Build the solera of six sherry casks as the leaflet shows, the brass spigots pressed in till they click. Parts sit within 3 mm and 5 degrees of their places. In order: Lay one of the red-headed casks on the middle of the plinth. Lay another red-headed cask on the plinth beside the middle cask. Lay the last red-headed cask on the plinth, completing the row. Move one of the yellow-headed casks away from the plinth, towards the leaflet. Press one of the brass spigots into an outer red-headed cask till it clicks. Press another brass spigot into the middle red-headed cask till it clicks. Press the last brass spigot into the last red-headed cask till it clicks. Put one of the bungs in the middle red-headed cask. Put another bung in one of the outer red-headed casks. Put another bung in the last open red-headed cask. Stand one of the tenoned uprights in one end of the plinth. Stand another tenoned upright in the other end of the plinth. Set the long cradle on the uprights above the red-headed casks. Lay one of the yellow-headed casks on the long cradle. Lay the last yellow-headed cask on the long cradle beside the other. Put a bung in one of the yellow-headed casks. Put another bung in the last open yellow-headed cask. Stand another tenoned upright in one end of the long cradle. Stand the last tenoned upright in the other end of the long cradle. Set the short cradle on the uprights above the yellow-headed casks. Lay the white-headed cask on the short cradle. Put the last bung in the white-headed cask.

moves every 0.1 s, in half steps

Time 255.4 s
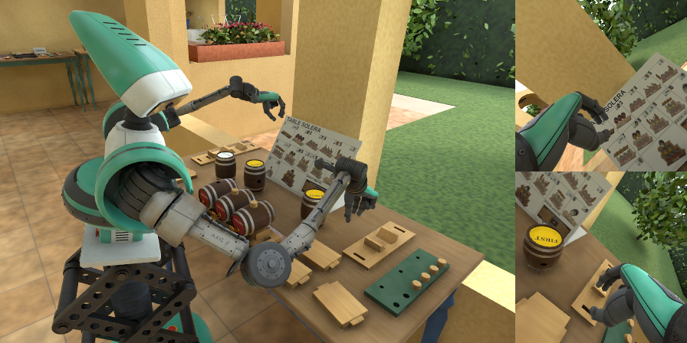C526 R576638462500600501569499572038t515521624i524573625m506574625r490540566l478539559e506623388 L520599579535590526418543463016t515469624i524438625m506438625r490460566l479461560e408602577

R566516454499540498500
R565516453499540498500
R564518451500538500500
R561518448500538500500
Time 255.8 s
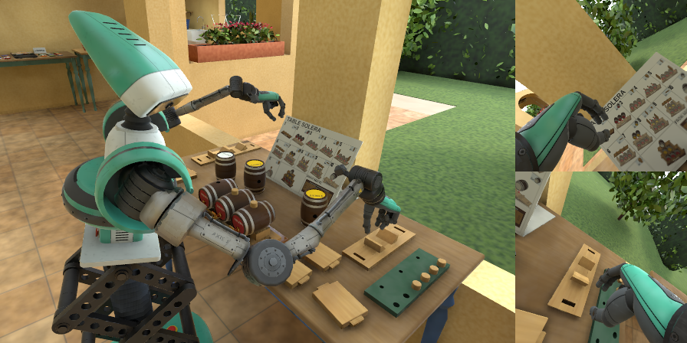C526 R589641452500600502586499550038t515521624i524573625m506574625r490540566l478539559e506621388 L520599579535590526417543463016t515469624i524438625m506438625r490460566l479461560e408602577

R560520447499540498500
R557522446499540498500
R556524445499538498500
R551524443499538498500
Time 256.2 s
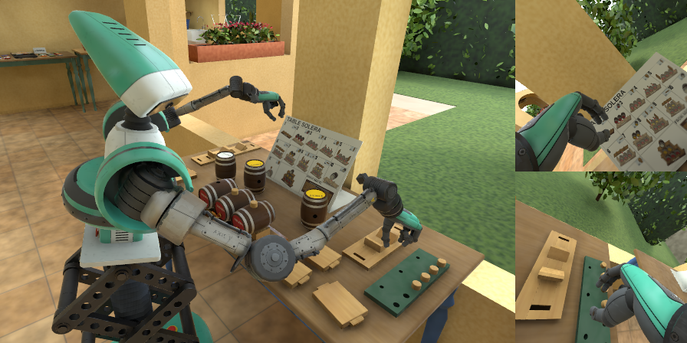C526 R601646440500600502597500524038t515521624i524573625m506574625r490540566l478539559e508620389 L520599579535590526417543463016t515469624i524438625m506438625r490460566l479461560e408602577

R549528443499540498500
R546534443499540498500
R543538445499536498500
R535544455497530500500
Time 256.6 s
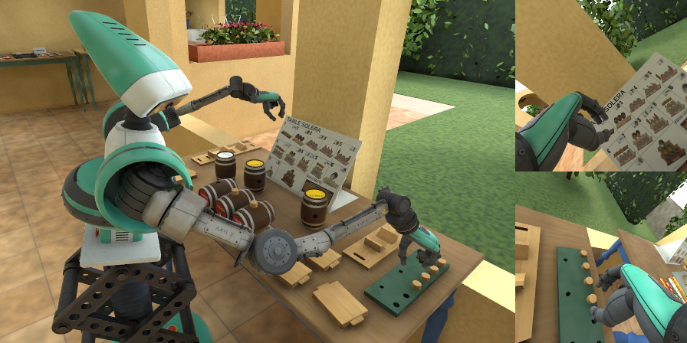C526 R611653428500600501600500497038t515521624i524573625m506574625r490540566l478539559e509618392 L521599579535590526417543463016t515469624i524438625m506438625r490460566l479461560e408602577

R525546468497522500500
R513542484499514498500
R505534493
R500520497
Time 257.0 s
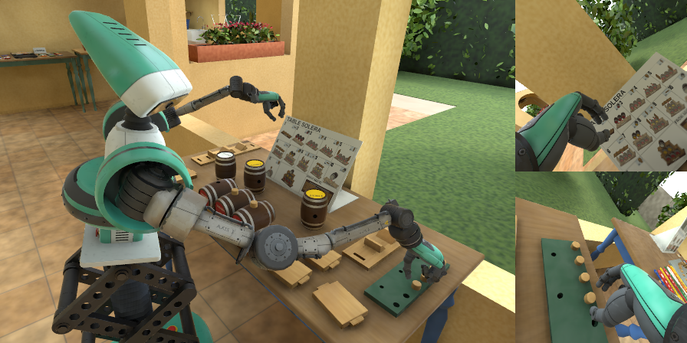C526 R614661425500600501599500489038t515521624i524573625m506574625r490540566l478539559e509617396 L521599579535590526417543463016t515469624i524438625m506438625r490460566l479461560e408602577

R500508500
hold
hold
hold
R500504503
